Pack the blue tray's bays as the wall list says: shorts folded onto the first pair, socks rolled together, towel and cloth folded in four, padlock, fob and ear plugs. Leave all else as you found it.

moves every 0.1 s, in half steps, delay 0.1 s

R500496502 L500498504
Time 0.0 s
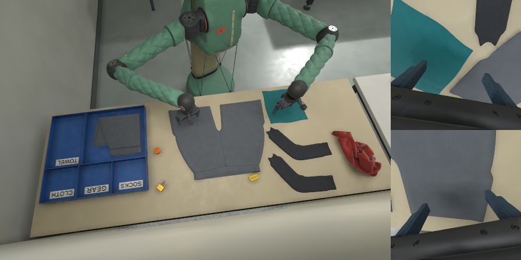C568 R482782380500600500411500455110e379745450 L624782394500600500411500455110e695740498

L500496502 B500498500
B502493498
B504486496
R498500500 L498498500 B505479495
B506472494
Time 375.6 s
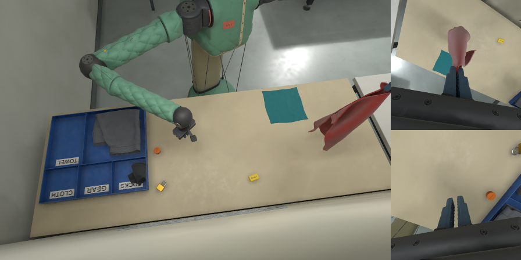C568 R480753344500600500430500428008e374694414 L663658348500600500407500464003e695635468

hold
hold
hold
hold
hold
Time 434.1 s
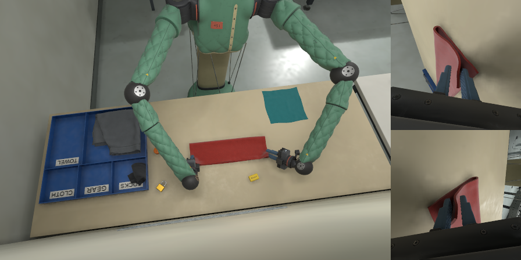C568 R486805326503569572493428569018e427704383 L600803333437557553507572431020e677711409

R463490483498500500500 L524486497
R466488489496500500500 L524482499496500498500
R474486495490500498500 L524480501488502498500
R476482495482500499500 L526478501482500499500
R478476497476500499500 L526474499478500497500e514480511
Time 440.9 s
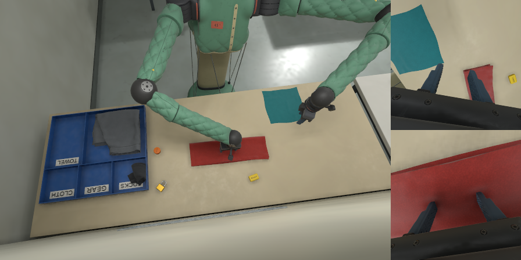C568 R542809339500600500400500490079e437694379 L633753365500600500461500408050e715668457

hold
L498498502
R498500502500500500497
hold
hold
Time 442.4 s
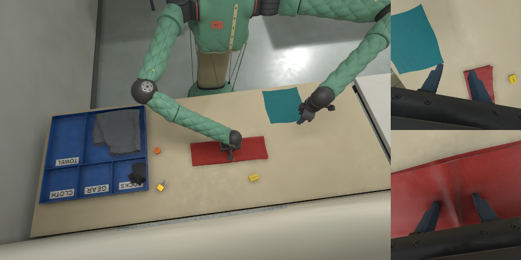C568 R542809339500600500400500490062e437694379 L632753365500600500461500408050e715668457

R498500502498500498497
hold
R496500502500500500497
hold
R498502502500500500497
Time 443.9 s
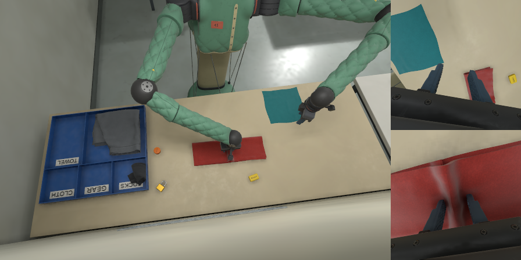C568 R542809339500600500400500490042e437694379 L632753365500600500461500408050e715668457

hold
R498502502500500500497
hold
R498500502500500500497
hold
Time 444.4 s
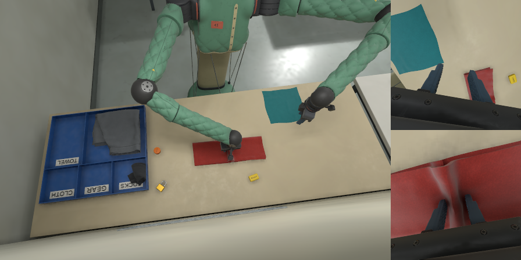C568 R542809339500600500400500490034e437694379 L632753365500600500461500408050e715668457

R498502502500500500497
hold
R496502502500500498497
hold
R498502502500500500497
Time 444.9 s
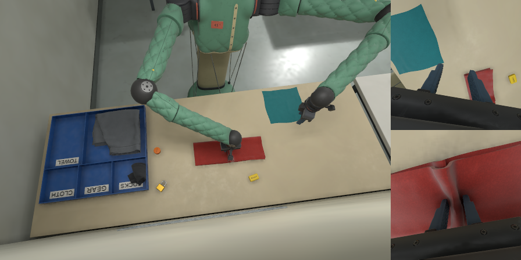C568 R542809339500600500400500490029e437694379 L632753365500600500461500408050e715668457

hold
R498500502500500500497
hold
R498502502500500500497
hold
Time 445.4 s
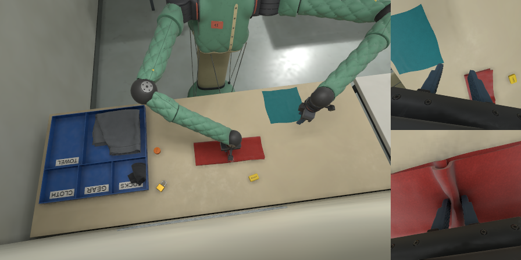C568 R542809339500600500400500490021e437694379 L632753365500600500461500408050e715668457

R498500504500500500497
hold
R498502502498500500497
hold
hold
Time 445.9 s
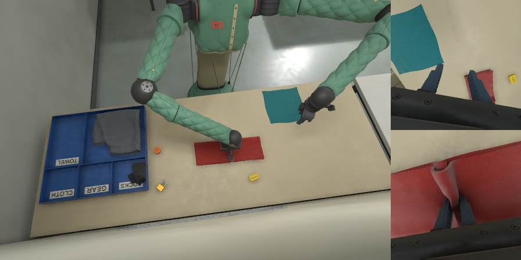C568 R542809339500600500400500490017e437694379 L632753365500600500461500408050e715668457

hold
hold
R498498502500500500492e510504498
R498496502500500500492e512502496
R498498502500500500494 Le491498486
R498498504502500500494
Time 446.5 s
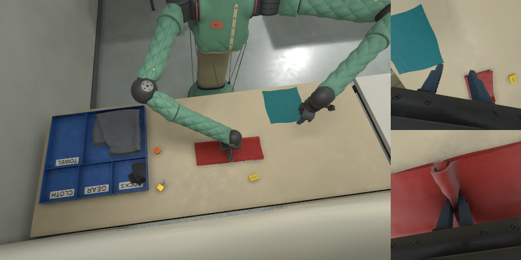C568 R542809339500600500400500490012e438693379 L632754365500600500461500408050e715668457

R498496502500500498494
R496502502500500498495
R496498502500500500495
R498500502500500500495
R498500502
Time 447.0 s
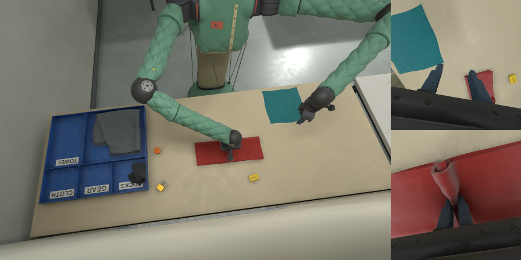C568 R542808339500600500400500490011e438693379 L632753365500600500461500408050e714667457

hold
hold
hold
R498482502
R498462502
R498440502
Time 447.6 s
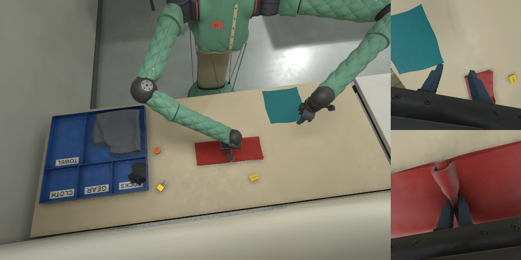C568 R542806339500600500400500490011e437692379 L632753365500600500461500408050e714667457

R498424504
R500418502
R498418502
R498418502e496468504
R498418500e500464504
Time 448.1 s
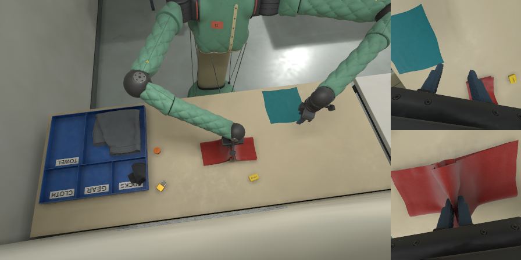C568 R542786339500600500400500490011e433682381 L632753365500600500461500408050e714667457

R498420502e502464504
R498420502
R498418502
R498418504
R496416502
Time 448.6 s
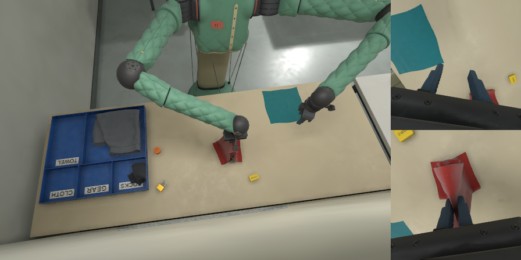C568 R542764339500600500400500490011e430670384 L632753365500600500461500408050e714667457

R496420504e502470506
R496420504e504468506
R496418504e504470506
R496428504e506478504
R496436504e504484504
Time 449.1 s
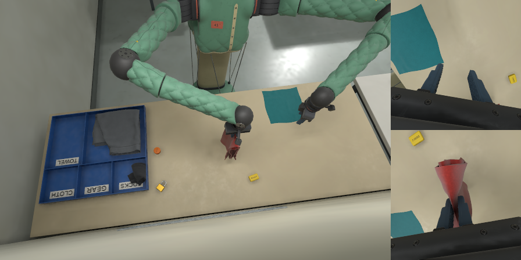C568 R542742339500600500400500490011e427659387 L632753365500600500461500408050e714667457

R496452502e510490500
R496466502
R498482502
R498494502
hold
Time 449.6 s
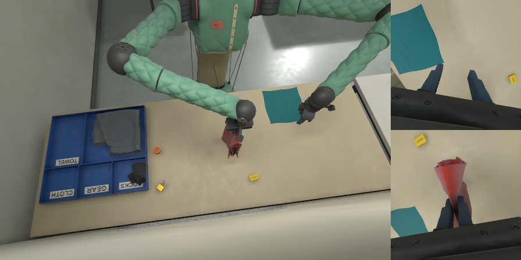C568 R541733340500600500400500490011e427654389 L632753365500600500461500408050e714667457

hold
hold
hold
hold
hold
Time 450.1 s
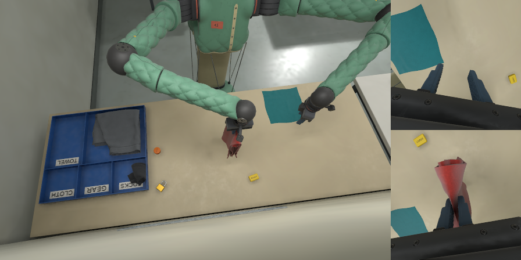C568 R541733340500600500400500490011e427654389 L632753365500600500461500408050e714667457

hold
hold
hold
hold
hold
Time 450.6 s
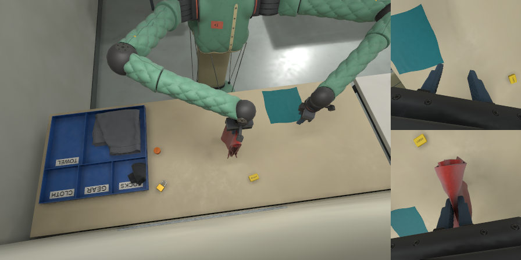C568 R541733340500600500400500490011e427654389 L632753365500600500461500408050e714667457

hold
hold
hold
hold
hold
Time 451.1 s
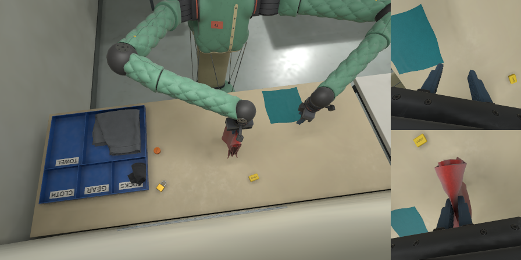C568 R541733340500600500400500490011e427654389 L632753365500600500461500408050e714667457

hold
B501496496
B503487488
B505477479
B507467470
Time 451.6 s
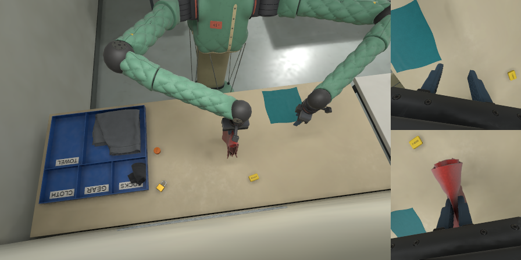C568 R534733339499600500400499493011e421654390 L626754362499600500459500409050e710667453

B509457460
B510450454
B511444448
B511438443
B511436442
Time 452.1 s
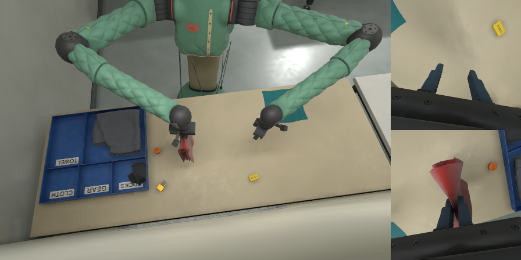C568 R473733336500600500400500509010e375654405 L567753343500600500444500417050e671667420

R504494506500502500500 B512434439
R498496504 B512435439
B511440443
B511444448
B510450454
